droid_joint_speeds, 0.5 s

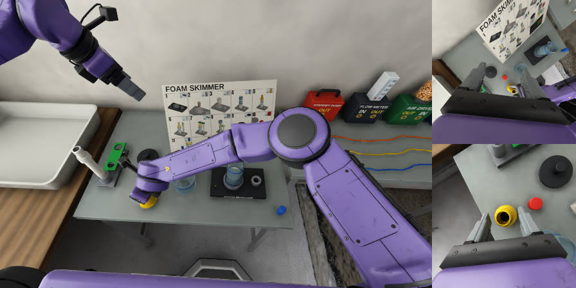R joints 100 -19 61 83 75 40 26, 364 262 85, 14 46 -88, 95 -30 0, 60. L joints 139 62 59 104 93 86 -35, 526 244 381, 30 -32 -90, -73 -68 0, 76. Torso joints 763. Base. Head 3 53. Camera 124 4 690, 59 3 -80, 5 -100 0

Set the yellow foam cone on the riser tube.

[-0.10, 0.01, 0.03, -0.04, -0.09, 0.05, -0.04, 0.37, 0.00, 0.00, 0.00, 0.00, 0.00, 0.00, 0.00, 0.20, -0.001, 0.000, 0.000, 0.000, 0.00, 0.00]
